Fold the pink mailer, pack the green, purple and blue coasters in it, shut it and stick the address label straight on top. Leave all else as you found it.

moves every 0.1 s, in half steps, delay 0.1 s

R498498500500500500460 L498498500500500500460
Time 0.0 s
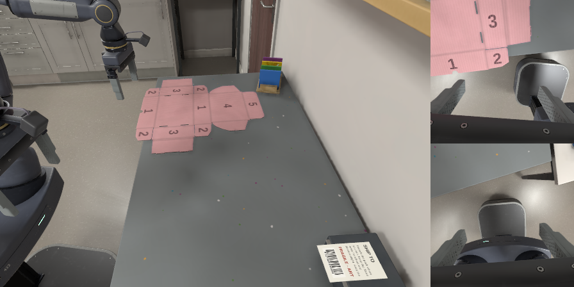C541 R414592330500600500486500401110e350532285 L426605440500600500487500401110e350533427

R501508496500500500460 L502506492500506500460
R508522493500502500460 L506518481498514498460
R519548486500504500460 L517538461495526497500
R530572482500506500460 L527558440491540496460
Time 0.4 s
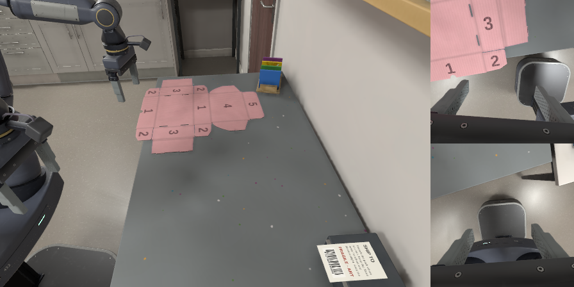C541 R415595330500600500486500401079e351532285 L427608438501600499480499402092e350534428

R540588478500506500460 L536574428489550494460
R542590478500506498460 L536576428490552492470
R533576480500506498460 L528562438491544494500
R519552486500504498472 L518540455495532497500
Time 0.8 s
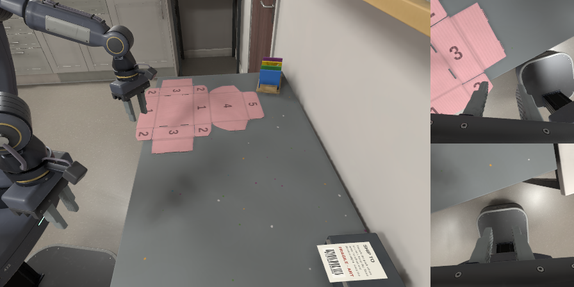C541 R424613325500600500481500402021e358534287 L435624424503600491447494415040e359535428

R510528492 L510522473497518497500
R503510497500502500500 L502508490
hold
hold
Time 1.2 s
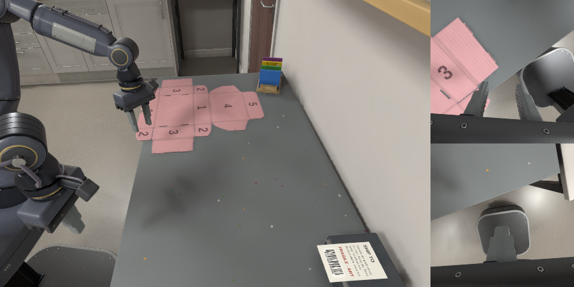C541 R426619324500600500479500402000e361535288 L437628419503599488438493422040e364536429

hold
hold
hold
R497498497 L496496499
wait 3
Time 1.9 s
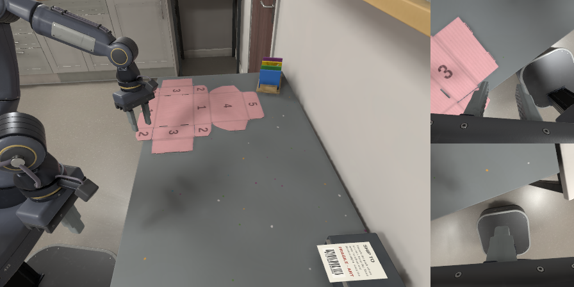C541 R426619324500600500479500402000e361535288 L437628419503599488438493422040e364536429

R498498500 L498496498
R496490499e500492500 L498490498e502492500
R496476499e500478500 L498478500e502478500
R498462500e500464500 L498464500e502464500
R498452500e500456500 L498450500e500456500
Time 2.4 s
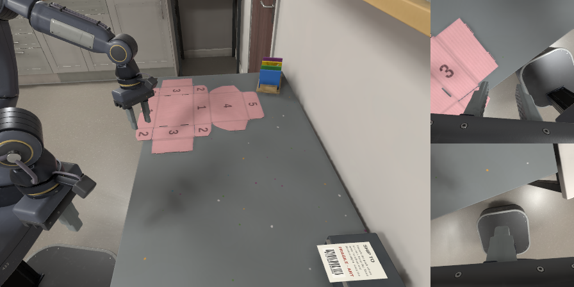C541 R426615324500600500479500402000e361533288 L437625419503599488438493422040e364534429

R498444500e498454500 L498440498e496454499
R498450500e498458500 L498448500e498458500
R498456500e500460500 L496456499e500460500
R498458498e500458500 L498458500e502458500
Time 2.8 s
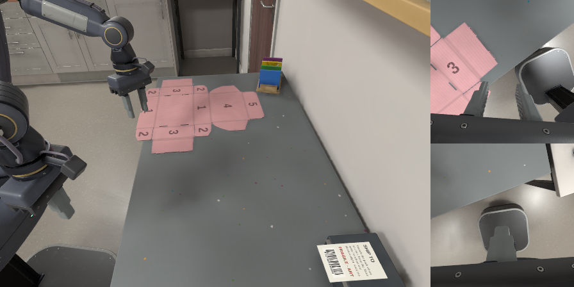C541 R426605324500600500479500402000e361524288 L437614419503599488438493422040e363525429

R498458498e500458500 L498458498e502458500
R498458500e500458500 L498460498e502458500
R498456500e500458500 L496456499e500458500
R498458500e500458500 L496456499e500458500
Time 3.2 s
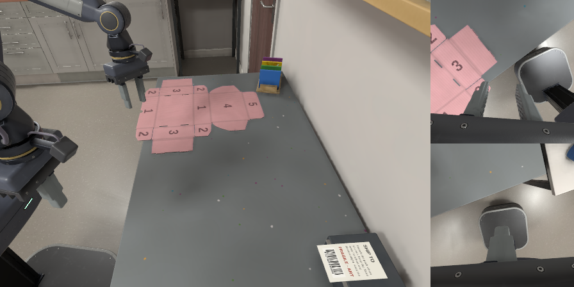C541 R426597324500600500479500402000e361515288 L437606419503599488438493422040e363516429

R498460498e502458500 L498458500e502458500
R498458500e502456500 L498458500e504456501
R496464499e502458500 L498464500e504458501
R496474499e504464501 L498474498e506464501
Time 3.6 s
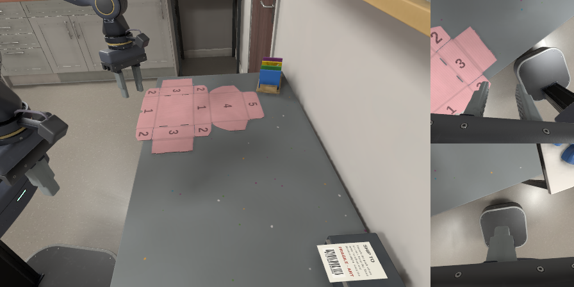C541 R426587324500600500479500402000e361506288 L437596419503599488438493422040e363507429

L498488500
R498496498 L498496500
hold
hold
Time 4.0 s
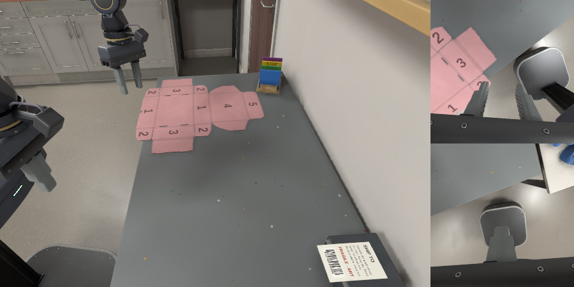C541 R426585324500600500479500402000e361501288 L437594419503599488438493422040e364503429

hold
hold
B503506506
B507516517
B511529530
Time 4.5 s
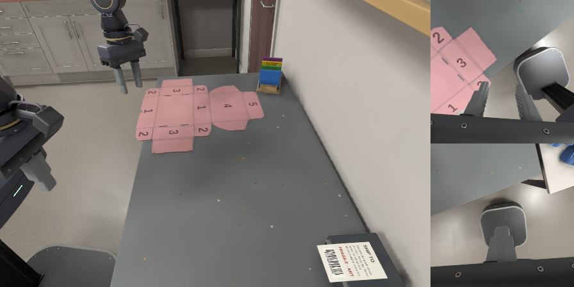C541 R426585325500600500480500402000e362501289 L436594420503599489438493422040e364503430

B515540540
B519550550
B521556558
B522559561
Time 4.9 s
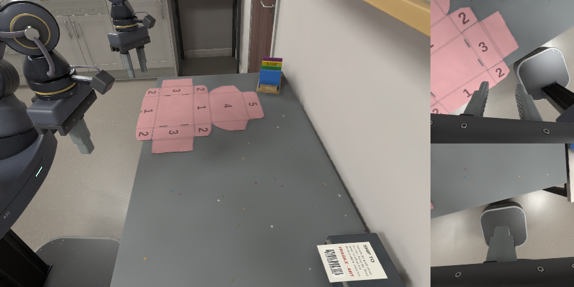C541 R437585351500600500491500400000e376501308 L436594447504599489448493415040e363503449

B522561562
B522561562
B521557559
B520551553
